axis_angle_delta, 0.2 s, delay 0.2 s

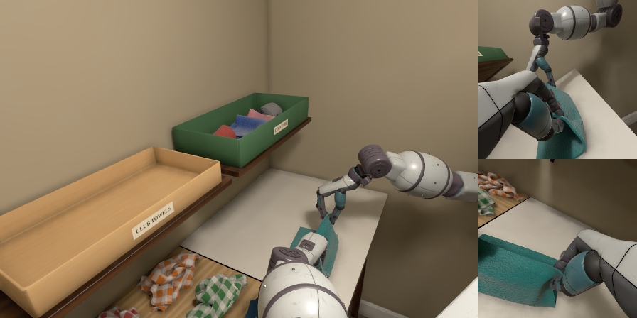R 519 -102 876, -4 15 -99, 100 9 -3, 0, tips 22 48 154, 30 67 156, 5 63 154. L 471 104 856, 9 -45 -89, -12 88 -45, 0, tips 21 -50 152, 30 -70 154, 5 -69 153. Base. Camera 200 774 1518, 57 -71 -41, -79 -61 -5

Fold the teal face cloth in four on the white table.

right position: 3.4 0.8 -1.7; rotation: 0.10 0.85 0.52 4.1; thumb: 0.1 1.5 -0.5; index: -0.1 -1.2 -0.4; middle: 0.0 -0.3 -0.1
left position: 2.3 0.5 -1.0; rotation: 0.16 -0.15 0.98 2.3; thumb: 0.1 -0.8 -0.3; index: -0.1 0.8 -0.3; middle: 0.0 0.1 0.0
base: 0.0 0.0 0.0
